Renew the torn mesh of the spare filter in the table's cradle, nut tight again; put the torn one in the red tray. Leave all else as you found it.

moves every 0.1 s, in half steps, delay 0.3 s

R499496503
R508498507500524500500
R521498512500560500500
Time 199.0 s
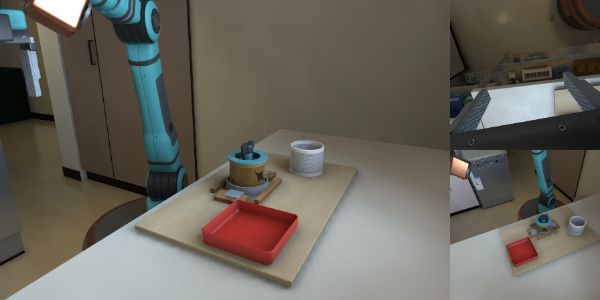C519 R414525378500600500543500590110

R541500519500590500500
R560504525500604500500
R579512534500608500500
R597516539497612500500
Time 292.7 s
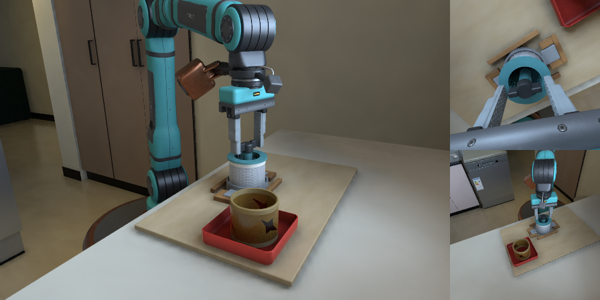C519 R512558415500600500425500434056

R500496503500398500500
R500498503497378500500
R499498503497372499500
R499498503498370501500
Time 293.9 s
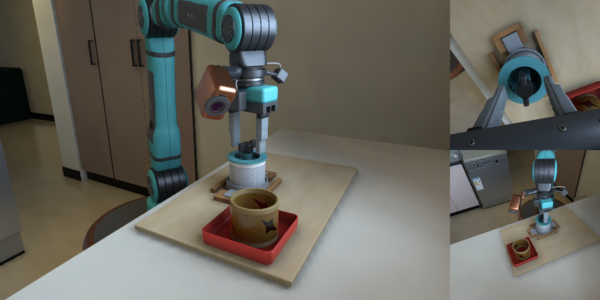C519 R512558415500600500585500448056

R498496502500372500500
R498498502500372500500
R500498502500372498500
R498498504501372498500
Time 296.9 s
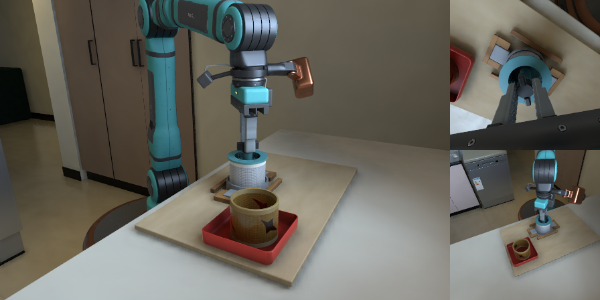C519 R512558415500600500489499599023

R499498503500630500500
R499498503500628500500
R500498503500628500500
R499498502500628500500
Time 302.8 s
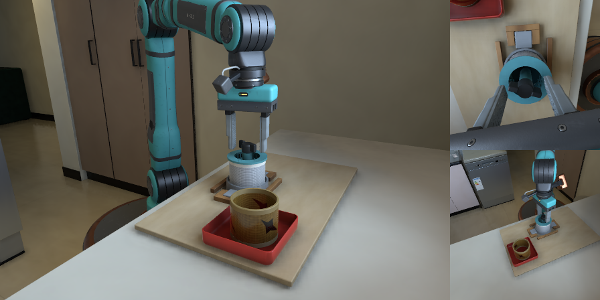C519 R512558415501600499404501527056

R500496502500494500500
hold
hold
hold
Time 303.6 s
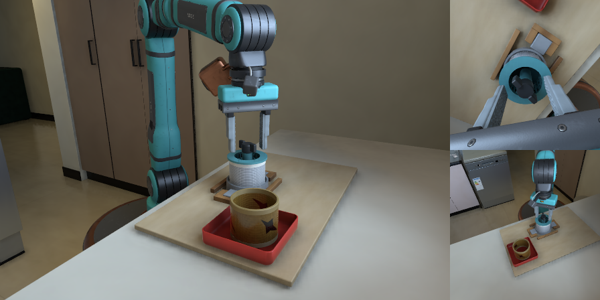C519 R512558415500600500403500477056

hold
hold
R500496502500526500500
R500498502500570500490
R500498502500610500500
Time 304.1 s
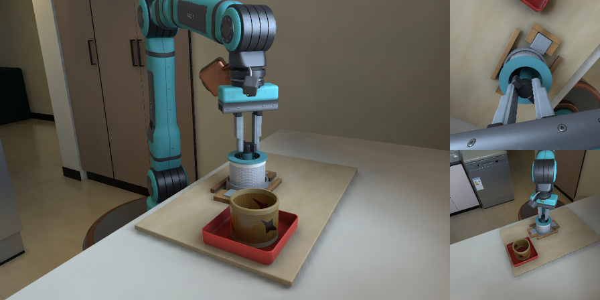C519 R512558415500600500403500477022

R498498502500630500500
R498498502500634500500
R499498503500636500500
R499498503500636500500
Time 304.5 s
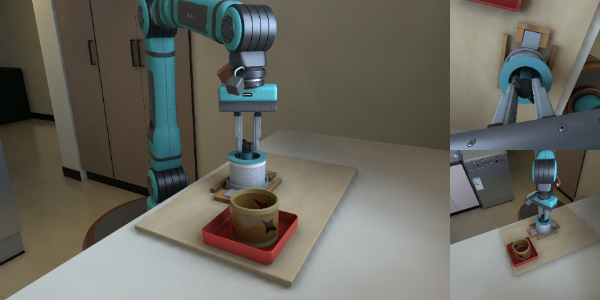C519 R512558415500600500405500530022

R500498503500636500500
R499498502500636500500
R499498502498636499500
R500498502498636500500
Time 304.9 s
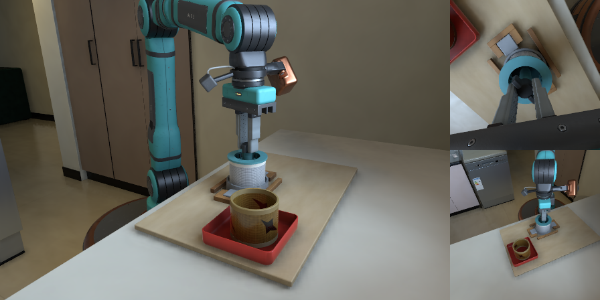C519 R512558415500600500458500591022

R498498504498636500500
R498498502500636498500
R499498503499636498500
R499498503500636500500
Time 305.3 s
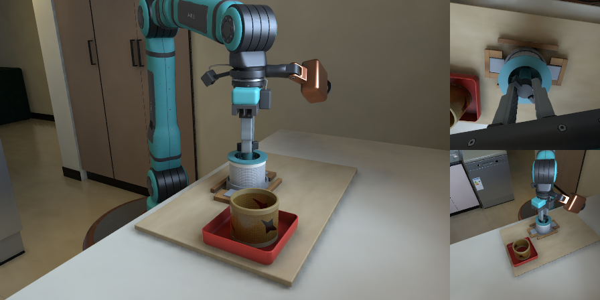C519 R512558415500600500529500596022

R500498503500634500500
R501498503500634500500
R499498502498636499500
R500498502500636500500
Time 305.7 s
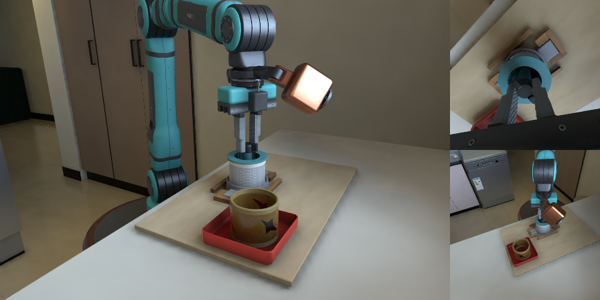C519 R512558415500600500590500544022

R500498502500636500500
R501498502500636500500
R499498503500636500500
R500498503500636500500
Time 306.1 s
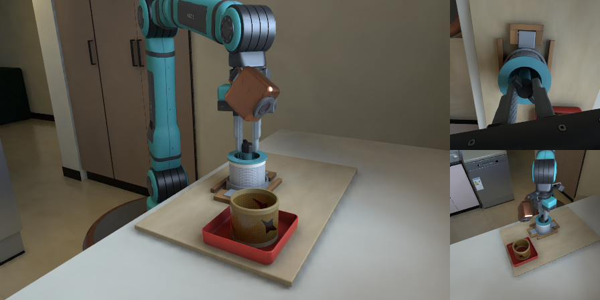C519 R512558415500600500593500464022

R499498502500636500500
R499498502500636500500
R499498502500636500500
R500498502500636500500
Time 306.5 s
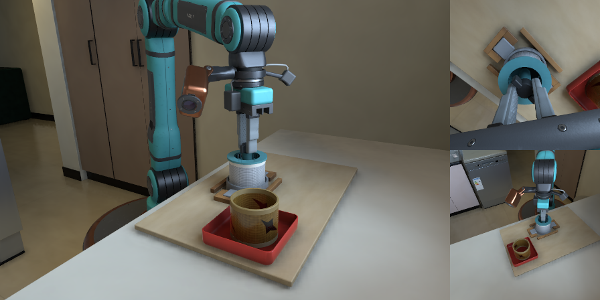C519 R512558415500600500536500407022

R498498502500636500500
R499498503500610500500
R499498503500568500500
hold
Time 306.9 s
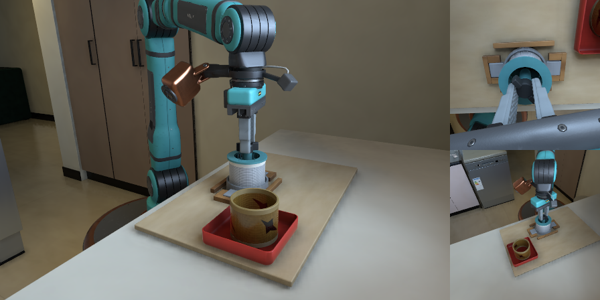C519 R512558415500600500456500410022

hold
hold
hold
R499496502500500500534
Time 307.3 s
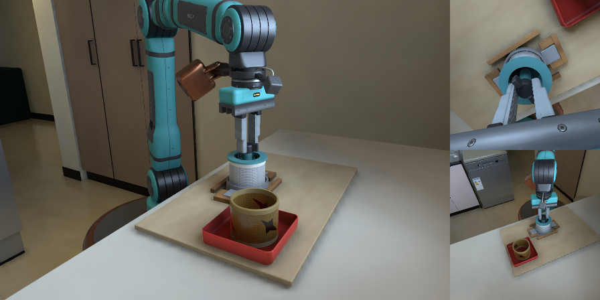C519 R512558415500600500424500435022

hold
hold
hold
hold
hold
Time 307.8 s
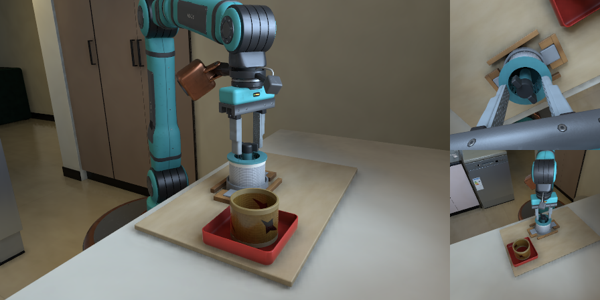C519 R512558415500600500424500435056

R500498503500476500500
R500498503500434500500
R500498503500394500500
R498498504500374500500
R498498504497368499500
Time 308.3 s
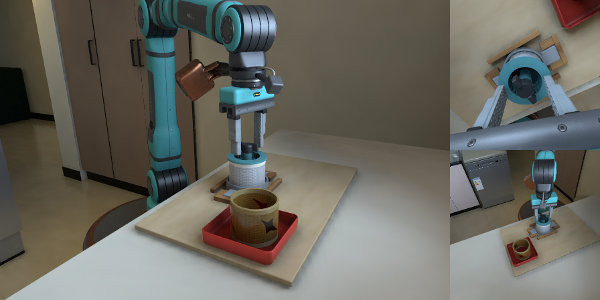C519 R512558415500600500434500425056

R499498503497368499500
R498496502498368500500
R500496502498370500500
R499496502498370499500
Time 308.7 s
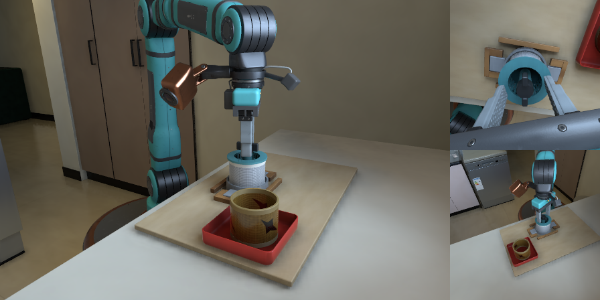C519 R512559415500600500496500400056

R498498504498370499500
R498498503500368500500
R500498503500368500500
R499496503500368500500
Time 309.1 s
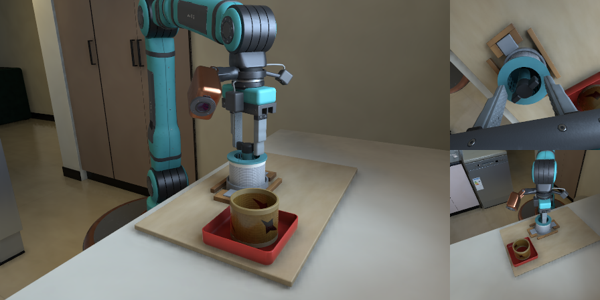C519 R512558415500600500569500427056

R499496503499370498500
R498496502500370498500
R498498502500370498500
R499498502498368499500
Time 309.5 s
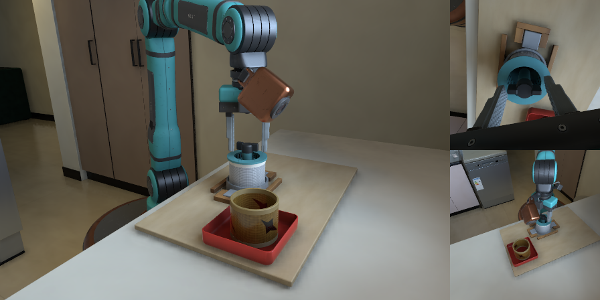C519 R512558415500600500600500509056

R499498502498368499500
R500496503500368500500
R500498503500370500500
R499498503502370499500
